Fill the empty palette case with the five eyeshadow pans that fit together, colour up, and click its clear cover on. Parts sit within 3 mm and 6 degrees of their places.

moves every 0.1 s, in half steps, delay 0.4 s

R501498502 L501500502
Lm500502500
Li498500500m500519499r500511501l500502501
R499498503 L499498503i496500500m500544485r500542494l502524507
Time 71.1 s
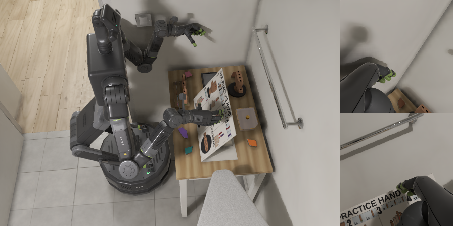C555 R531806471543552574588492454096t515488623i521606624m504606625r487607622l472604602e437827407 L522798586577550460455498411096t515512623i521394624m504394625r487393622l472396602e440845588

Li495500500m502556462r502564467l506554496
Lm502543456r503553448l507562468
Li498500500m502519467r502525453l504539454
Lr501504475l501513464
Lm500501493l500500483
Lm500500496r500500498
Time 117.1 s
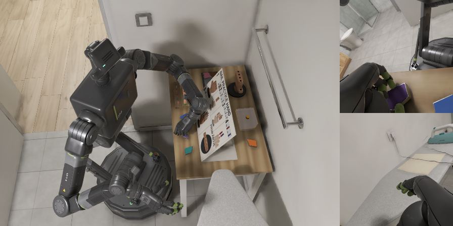C555 R486806366577552537548492412096t515488623i521606624m504606625r487607622l472604602e372827365 L497878484500600500580500560019t517477607i517431608m506457566r490460559l479460554e486826564

Lm500499499r500499499
Lr499499499
L500488500
L501462496501498496500
L504432486499496492500
L505412477496494489500
L505396471495492485500
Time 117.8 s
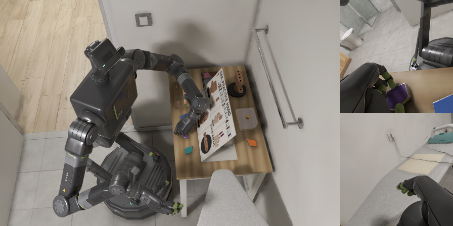C555 R486806366577552537548492412096t515488623i521606624m504606625r487607622l472604602e372827365 L497878484500600500580500560019t517477607i517431608m506455563r490458556l478458551e486826564

L505390471494490481500
L509386474491488480500
L510386480490486482500
L510386486488488483500
L511386494486488481500
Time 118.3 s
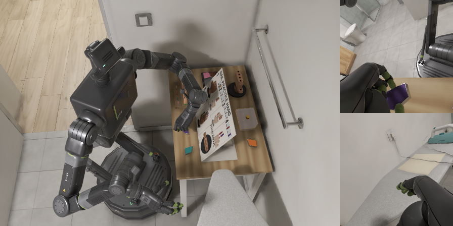C555 R486806366577552537548492412096t515488623i521606624m504606625r487607622l472604602e372827365 L498858479510599498576494564019t517477607i517431608m506455563r490458556l478458551e490822565

L513384502484488482500e521466502
L516384512484486482500
L516386518482488483500
L519388526479488481500
L521394533479488481500
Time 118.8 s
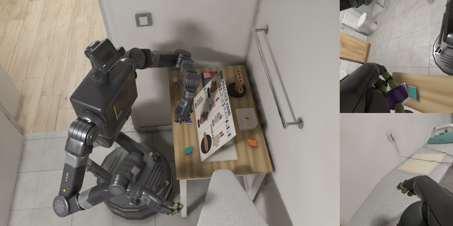C555 R486806366577552537548492412096t515488623i521606624m504606625r487607622l472604602e372827365 L502829475528596490567489573019t517477607i517431608m506455563r490458556l478458551e497814563

L526396542479486481500
L529402552479484480500
L535414562476482478500e457472564
L535438571479482480500e438490568
L535464577482482485500e429514561
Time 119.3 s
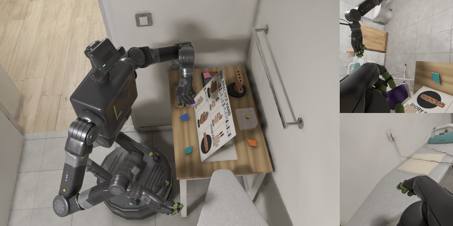C555 R486806366577552537548492412096t515488623i521606624m504606625r487607622l472604602e372827365 L507800481544587478556492582019t517477607i517431608m506455563r490458556l478458551e500803568

L530492574487482492500e435546533
L526516574489480497500
L522536575492480502500
L520552576496480508500
L516564577500478513500
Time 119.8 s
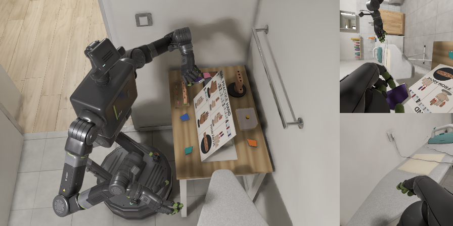C555 R486805366577552537548492412096t515488623i521606624m504606625r487607622l472604602e372827365 L516783498562573471542500591019t517477607i517431608m506455563r490458556l478458551e488798584

L514572575500478515500
L512578576501480516500
L510584577502480518500
L509586573502480520500e425534495
L509588573503478522500e421518509
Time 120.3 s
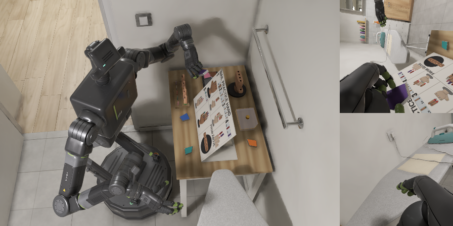C555 R486805366577552537548492412096t515488623i521606624m504606625r487607622l472604602e372827365 L520794517563575478526507596019t517477607i517431608m506455563r490458556l478458551e473819582

L511586572505478522500
L512588570505480522500
L517586566504482524500
L520584561504484526500
L525582557504484526500
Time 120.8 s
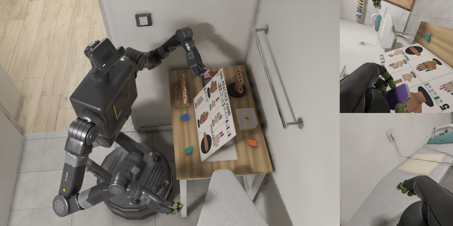C555 R486805366577552537548492412096t515488623i521606624m504606625r487607622l472604602e372827365 L522816538552584489506509599019t517477607i517431608m506455563r490458556l478458551e454831580

L527580552504486526500
L532576547502488525500
L536570541502490525500
L539570538502490525500
L541570535502492525500
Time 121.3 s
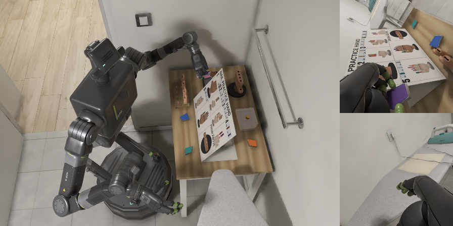C555 R486805366577552537548492412096t515488623i521606624m504606625r487607622l472604602e372827365 L526838554534594498490506599019t517477607i517431608m506455563r490458556l478458551e446832580

L539568530499494523500
L538566526498494521500
L531562519499496517500
L523554512501498510500
L514540506502498506500
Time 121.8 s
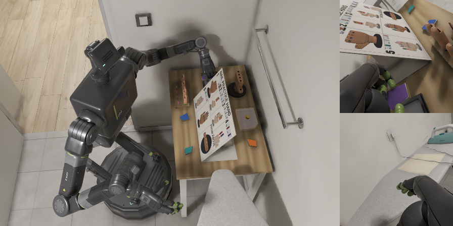C555 R486805366577552537548492412096t515488623i521606624m504606625r487607622l472604602e372827365 L535858565512599500481502598019t517477607i517431608m506455563r490458556l478458551e454828582

hold
L502502499
hold
hold
hold
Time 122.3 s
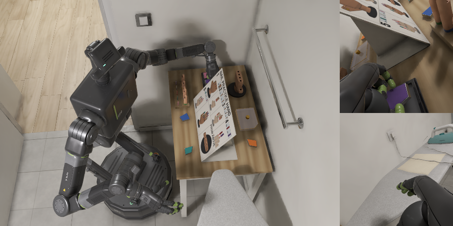C555 R486805366577552537548492412096t515488623i521606624m504606625r487607622l472604602e372827365 L540872569499600500478500597019t517477607i517431608m506455563r490458556l478458551e464826580

hold
L501496496
hold
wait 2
L501504497501500491500t499492497r500499500
L504508499503500482500
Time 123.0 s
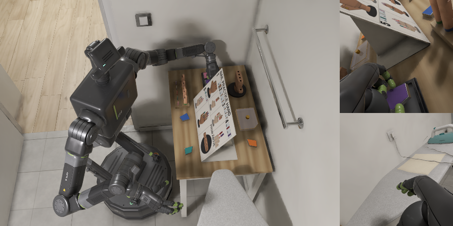C555 R486805366577552537548492412096t515488623i521606624m504606625r487607622l472604602e372827365 L540871569500600500478500597019t517477607i517431608m506455563r490458556l478458551e464826580

L501512497503500482500
L499514498501500485500
L499514498
L500508500
L499504498
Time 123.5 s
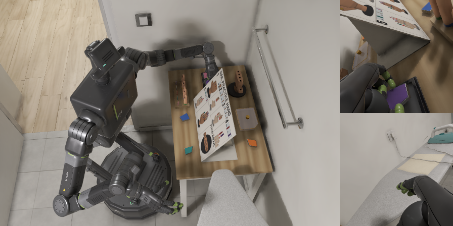C555 R486805366577552537548492412096t515488623i521606624m504606625r487607622l472604602e372827365 L541873569508600501478501597019t517477607i517431608m506455563r490457556l478458551e462828580

L497502497
L495498497
L495498497
L497500499499500504500
L502502499499500511500
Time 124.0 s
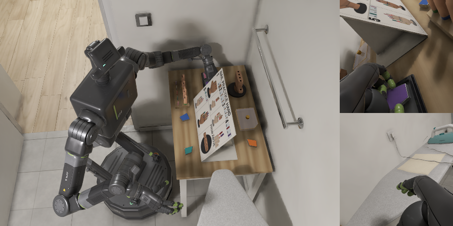C555 R486805366577552537548492412096t515488623i521606624m504606625r487607622l472604602e372827365 L541875569513599501478502597019t517477607i517431608m506455563r490457556l478458551e459830579

L504502499500500515500
L504502499500500515500
hold
L501498497499500503500
L500498494
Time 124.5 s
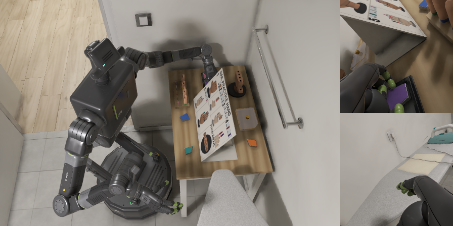C555 R486805366577552537548492412096t515488623i521606624m504606625r487607622l472604602e372827365 L540876569508600501478501597019t516477607i517431608m506455563r490457556l478458551e459829579

L501498491
L501498491
L502500493
hold
hold
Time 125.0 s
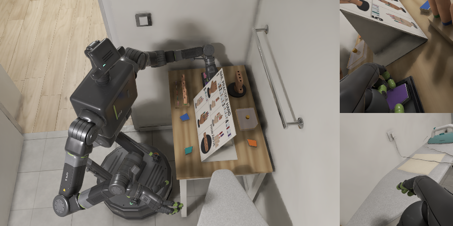C555 R486805366577552537548492412096t515488623i521606624m504606625r487607622l472604602e372827365 L540876568503600500478500597019t516477607i517431608m506455563r490457556l478458551e462828579

L501498497
hold
hold
Lt500496499i501505498
Lt499500500i500501500
Lt500501500i500499500
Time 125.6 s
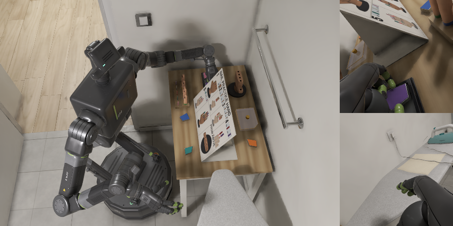C555 R486805366577552537548492412096t515488623i521606624m504606625r487607622l472604602e372827365 L540876567503600500478500597019t517477607i517431608m506455563r490457556l478458551e462828579

Lt500502500i500498500
Lt500503500i500497500
Lt499503500i499497500
Li499497500m500501503r500501502l500501501
Lt500500499m500501506r500501504l500500503
Ll500501503
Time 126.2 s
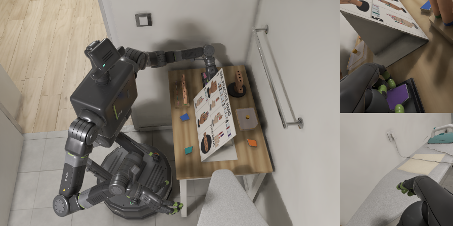C555 R486805366577552537548492412096t515488623i521606624m504606625r487607622l472604602e372827365 L540876567503600500478500597021t516478607i517430608m506455563r490457556l478458551e462829579

Lm500500506r500501506l501502506
Lm500500506
Lr500501505l500500503
Lm500500503l500500502
hold
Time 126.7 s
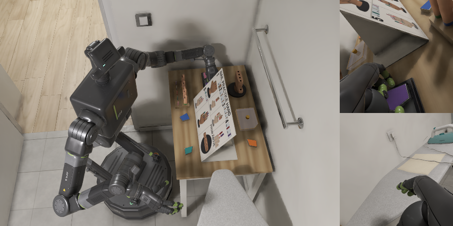C555 R486805366577552537548492412096t515488623i521606624m504606625r487607622l472604602e372827365 L540876567503600500478500597024t516481607i517426608m506456568r490458559l478459553e462829579

Lr500500501
Lt500498500i500503500l501501501
Lt500496500i500505500
Li501505500
Lt501496500i501505500
Lt500501500i500501500
